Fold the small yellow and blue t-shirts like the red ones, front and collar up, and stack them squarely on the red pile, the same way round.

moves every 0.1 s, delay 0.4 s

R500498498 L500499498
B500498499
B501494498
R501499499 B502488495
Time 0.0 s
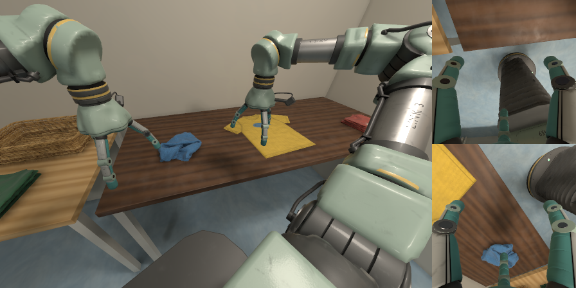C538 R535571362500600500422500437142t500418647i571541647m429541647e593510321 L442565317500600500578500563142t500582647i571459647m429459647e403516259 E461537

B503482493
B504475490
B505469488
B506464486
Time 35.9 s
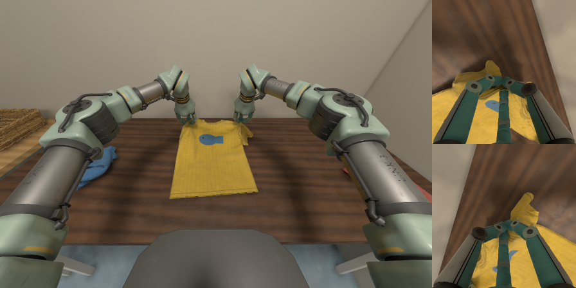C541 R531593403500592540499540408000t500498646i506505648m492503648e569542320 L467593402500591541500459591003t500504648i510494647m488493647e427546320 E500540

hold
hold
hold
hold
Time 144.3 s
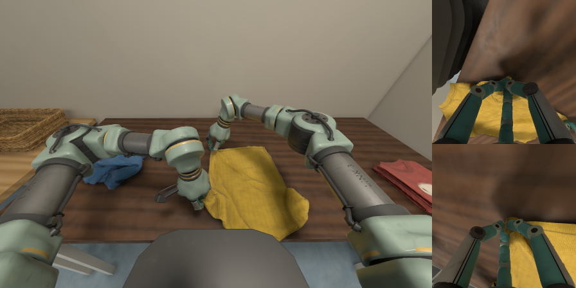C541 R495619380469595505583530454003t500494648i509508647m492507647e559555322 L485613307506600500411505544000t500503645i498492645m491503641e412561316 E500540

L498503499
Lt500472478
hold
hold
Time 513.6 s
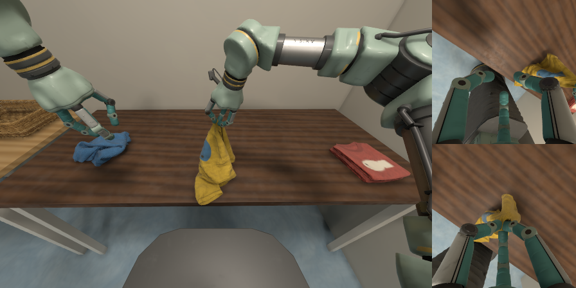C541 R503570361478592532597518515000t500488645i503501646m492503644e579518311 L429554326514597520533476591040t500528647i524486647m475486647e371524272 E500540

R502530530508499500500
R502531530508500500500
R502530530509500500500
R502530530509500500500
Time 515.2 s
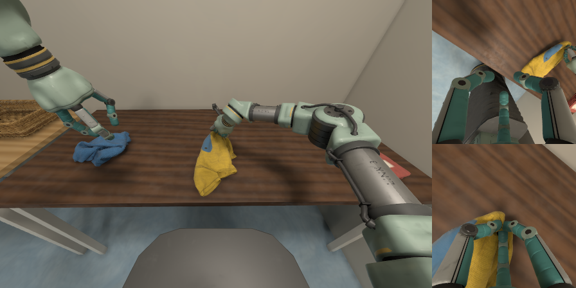C541 R504609402478577560597512521001t500488645i503501646m492503644e571550321 L429554326514597520533476591040t500528647i524486647m475486647e371524272 E500540

hold
hold
hold
R501498500
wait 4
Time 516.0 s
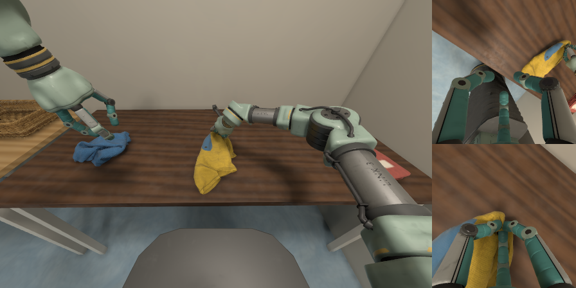C541 R505610402477576561597512521001t500488645i503501646m492503644e571551321 L429554326514597520533476591040t500528647i524486647m475486647e371524272 E500540

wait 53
L507504499499503501500t500498499i497502499m503502499
L515509499499506502500t500491497i488507495m512507495
L525517498498510503500t500497499i496503498m504502498
L532523498498514504500t500491497i489507495m511506495
L537528498498517504500t500501501i501500501m499500501
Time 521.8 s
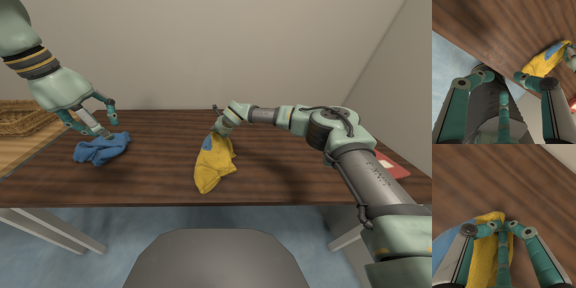C541 R505610403477576561597512521001t500488645i503501646m492503644e570551321 L429554326514597520533476591040t500528647i524486647m475486647e371524273 E500540

L539530498498519504500t500495499i494503498m506504498
L540531498497519505500t500505503i508495504m493496504
L539531498497520505500t500505502
L538530498497520505500i507496503
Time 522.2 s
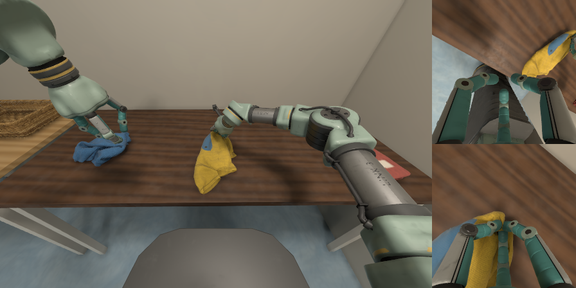C541 R505610403478576561597512521001t500488645i503501646m492503644e571551321 L437561326513598516545480587020t500520644i514492643m485491643e375524280 E500540

L537529499497520505500
L535528499497520505500
L533527498497520505500
L531526498497520504500
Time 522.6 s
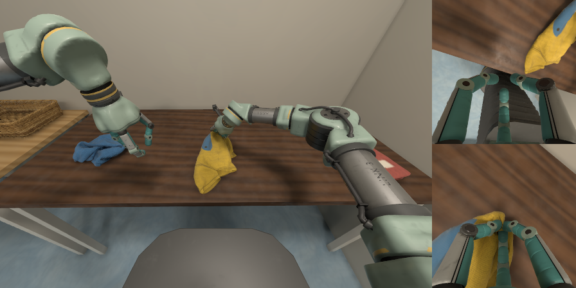C541 R505610403478576561597512521001t500488645i503501646m492503644e570551321 L450572326510599510565486575031t500524646i520488646m480489646e383526291 E500540

L529525498498520504500
L526524498498519505500
L525524498498518505500
L528528498498513503500
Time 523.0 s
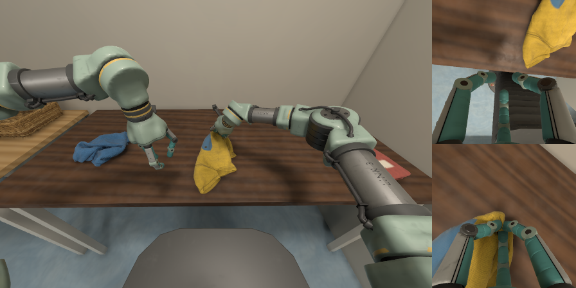C541 R504610403478576561597512521001t500488645i503501646m492503644e570551321 L460581325506600505580492560033t500525647i521488646m479488647e391527298 E500540

L532534498
L535539498
L534540498
L531537498
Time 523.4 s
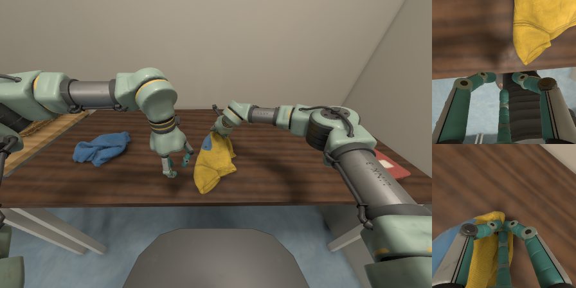C541 R504610403477576561597512521001t500488645i503501646m492503644e570551321 L470591325500600501593499537033t500525647i521488646m479488647e404530308 E500540

L525532497
L518525497
L511518498
L506510499
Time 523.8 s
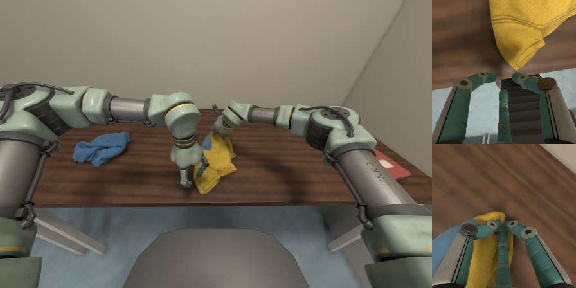C541 R504610403477576561597512521001t500488645i503501646m492503644e570551321 L482605324500600499594500534034t500525647i521488646m479488647e414538315 E500540

hold
hold
hold
hold
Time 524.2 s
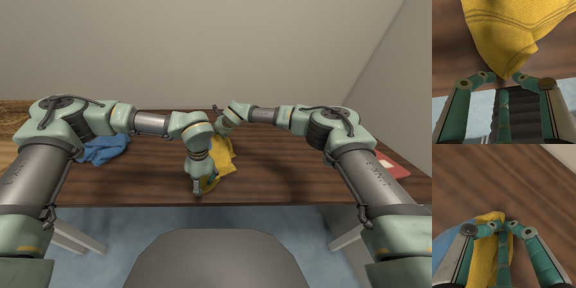C541 R504610403477576561597512521001t500488645i503501646m492503644e570551321 L488613324500600500594500534034t500525647i521488646m479488647e419544318 E500540

hold
L499499499
hold
L499499499
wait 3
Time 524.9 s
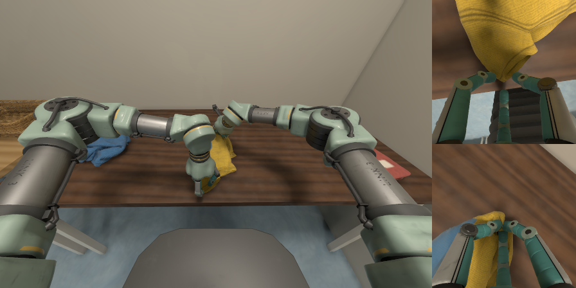C541 R504610403477576561597512521001t500488645i503501646m492503644e570551321 L488614324500600500594500534034t500525647i521488646m479488647e419544318 E500540

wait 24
L500503499
L499507498
L499511497
L499512497
L499512497
L499511497
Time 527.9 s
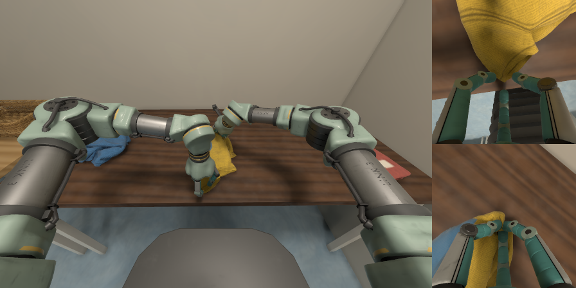C541 R504610403477576561597512521001t500488645i503501646m492503644e570551321 L488615324500600500594500534034t500525647i521488646m479488647e419545318 E500540

L499507497
hold
hold
hold
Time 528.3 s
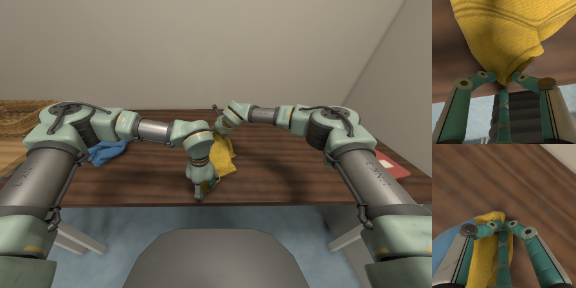C541 R504610403477576561597512521001t500488645i503501646m492503644e570551321 L488619323500600500594500534034t500525647i521488646m479488647e419548318 E500540

Lt500498500i499500501m502501500
L500501499t500495500i496501501m504502500
Lm505503500
Lt500495500i496502500m505503500
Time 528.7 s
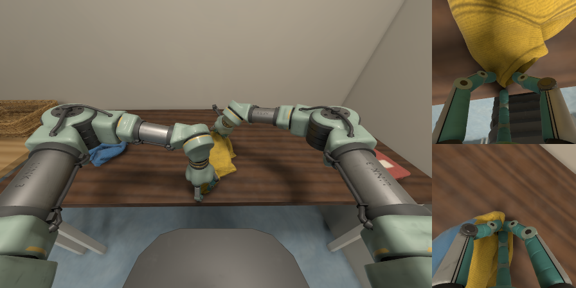C541 R504610403477576561597512521001t500488645i503501646m492503644e570551321 L487620323500600500594500534034t500525647i522488646m479488647e419548318 E500540

Lt500495500i496502500m505503500
Lt500495500i496502500m505503500
Lt500495500m505503500
L500501499t500495500i497502501m505503500
Lt500495500i497502501m505503500
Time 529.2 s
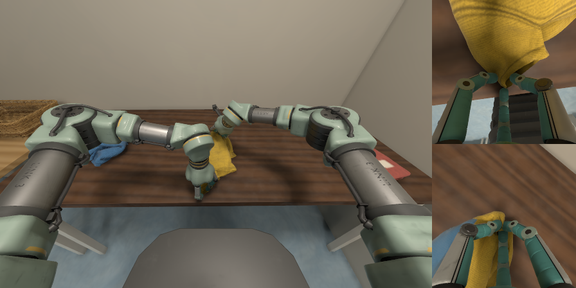C541 R504610403477576561597512521001t500488645i503501646m492503644e570551321 L487620323500600500594500534023t500519647i518490646m484491647e419548318 E500540

Lt500495500i496502500m505503499
Lt500495500i496502500m506503499
Lt500495500i496502500m506503499
Lt500499499i496502500
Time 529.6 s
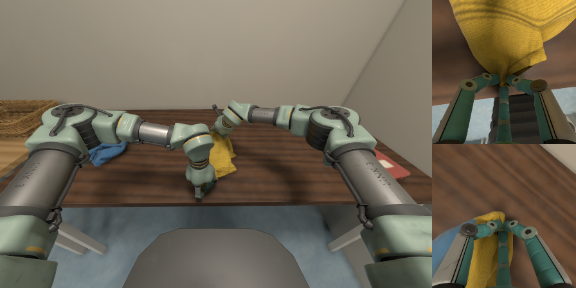C541 R504610403477576561597512521001t500488645i503501646m492503644e570551321 L487620324500600500594500534011t500513647i514492646m489494647e419548318 E500540

Lt500500499i495503500m502502499
Li495503500
Lt500495498i496502498m506504497
Lt500483491i482510487m522512485
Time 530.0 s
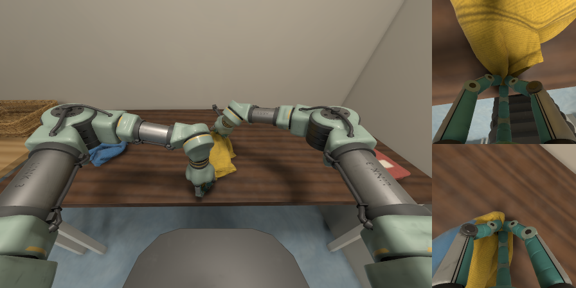C541 R504610403477576561597512521001t500488645i503501646m492503644e570551321 L487620324500600500594500534005t500510647i510494647m492495648e419548319 E500540

Lt500472482i470517473m534519470
Lt500468476i464520464m539522460
Lt500469477i465520465m538522461
L500501499
hold
L501501500
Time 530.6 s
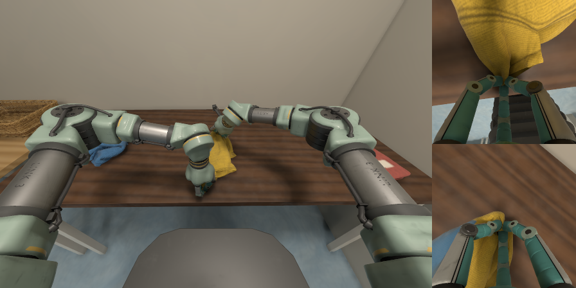C541 R504610403477576561597512521001t500488645i503501646m492503644e570551321 L487620324500600500594500534001t500509646i508495646m493496647e419548318 E500540

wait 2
L500501501
hold
L500501501
L500501501
hold
L500501501
hold
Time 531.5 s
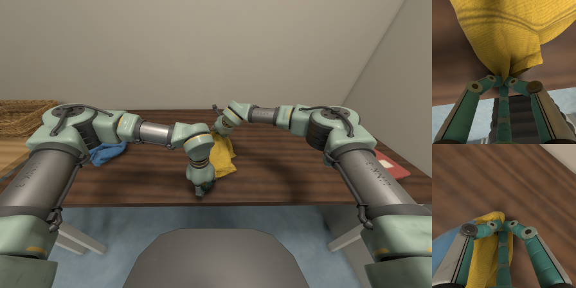C541 R504610403477576561597512521001t500488645i503501646m492503644e570551321 L488620324500600500594500534001t500508646i508495646m493496647e419548319 E500540

L500501501
hold
hold
hold
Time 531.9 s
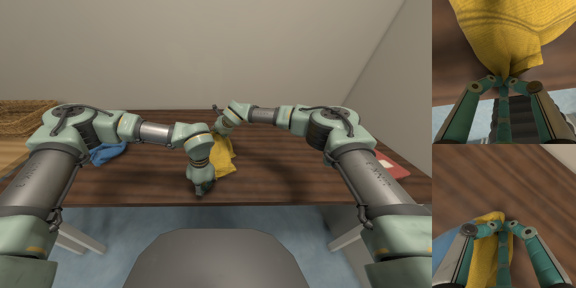C541 R504610403477576561597512521001t500488645i503501646m492503644e570551321 L488620325500600500594500534001t500508646i508495646m493496647e419548319 E500540

R502496498499502501500 L499498500
R505493498497505502500 L497494500500501499500
R510487496494509504500 L494487501500501497500
R513481493492511505500 L491479501499501496500
R518475489491513506500 L488472501499501496500
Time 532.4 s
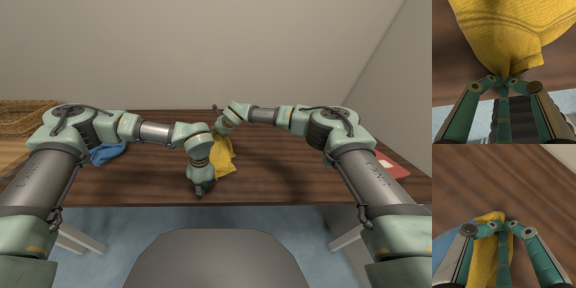C541 R504610403477576561597512521001t500488645i503501646m492503644e570551321 L488620325500600500594500534001t500508646i508495646m493496647e419548319 E500540

R521471486490514506500 L486467501499502496500
R523468485490514506500 L486465501499502496500
R523469484489514506500 L486464501499502496500
R523470482489514506500 L487466501499502496500
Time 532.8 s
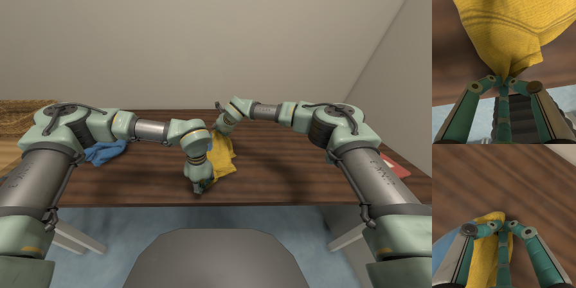C541 R508606401480580557598518510001t500488645i503501646m492503644e572547320 L485616325503600499594497533001t500508646i508495646m493496647e414545316 E500540

R523470481489514506500 L488467501499502497500
R524471479489513506500 L489468502500502497500
R524471477489513506500 L489468501500502498500
R524472475490512505500 L489469501499502498500
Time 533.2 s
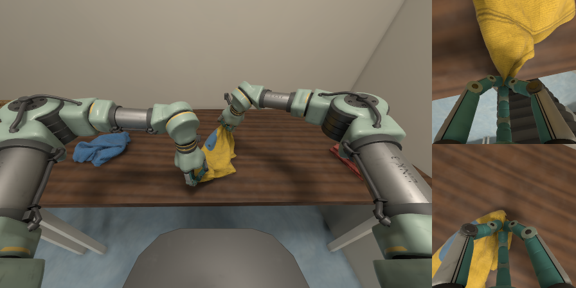C541 R516596396483585550596525491001t500488645i503501646m492503644e578539318 L481604326508600498595493531001t500508646i508495646m493496647e407539312 E500540

R523472474490511505500 L490469501499502498500
R522472474491511505500 L490469501
R521471473491511505500 L490469501500501498500
R520472472491511505500 L490469501500502498500
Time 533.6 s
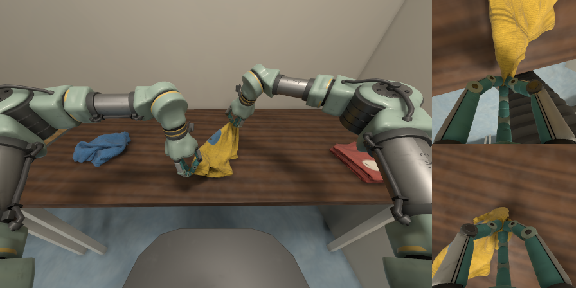C541 R524586389484589542591530472001t500488645i503501646m492503644e585533314 L477594327512599497595490529001t500508646i508495646m493496647e402534309 E500540

R518472471490510505500 L490469501499502498500
R515472470490511505500 L490469502499502498500
R513472469490512505500 L490468502499502498500
R510472468490513504500 L490468502500502498500
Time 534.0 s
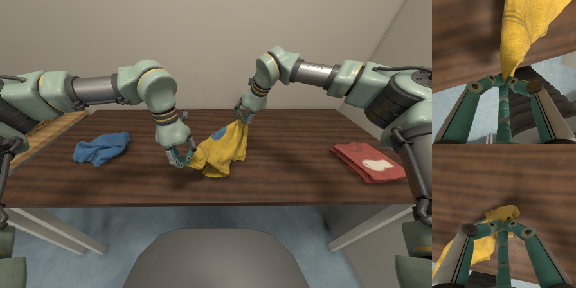C541 R531577380483592534585531457001t500488645i503501646m492503644e592527309 L473583328514599496596488527001t500509646i508495646m493496647e399529305 E500540

R508472467490514503500 L491468501
R506473466490514503500 L491469501500502499500
R505474465491515502500 L492469501
R505474465491515502500 L492470501499502499500
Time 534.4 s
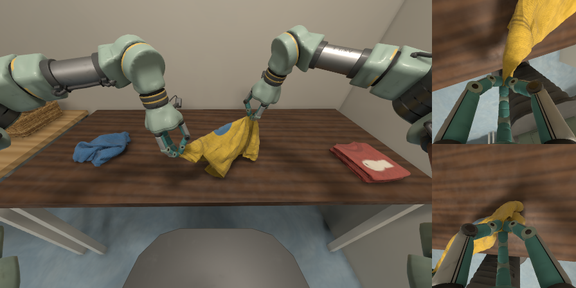C541 R537568370481595526576530443001t500488645i504501646m492503644e597521304 L470573329516599495596485525001t500509646i508496646m493496647e397524302 E500540

R504475464491514502500 L492471501500502499500
R504475463491514503500 L492472501500502499500
R504476463491514503500 L493472501500502499500
R503477463491514503500 L494472501500502499500
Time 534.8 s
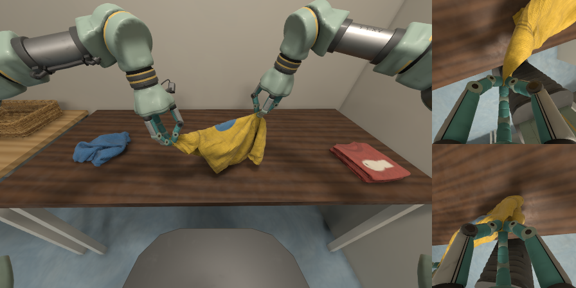C541 R539559358482597518564526428000t500488645i503502646m492503644e600516299 L467562330517598495596484523001t500508646i508496646m493496647e397518299 E500540

R503478463491513502500 L494473501500502499500
R502480466492512502500 L495476501
R501483470493510502500 L495479501500501500500
R500487476495508501500 L497484500500501500500
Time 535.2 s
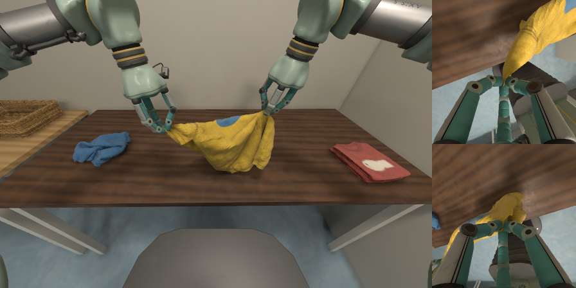C541 R540551346481598511550519416000t500488645i503502646m492502644e603512294 L464553330519598494596483520001t500508646i508496646m493496647e397514296 E500540

R500491483496506501500 L498488500
R500494490
hold
hold
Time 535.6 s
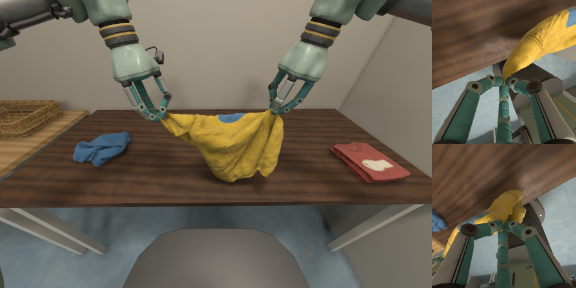C541 R541545335480598505537513408000t500488645i503502646m492502644e606509290 L462545331519598493597482519001t500508646i508496646m493496647e398509294 E500540

hold
hold
hold
hold
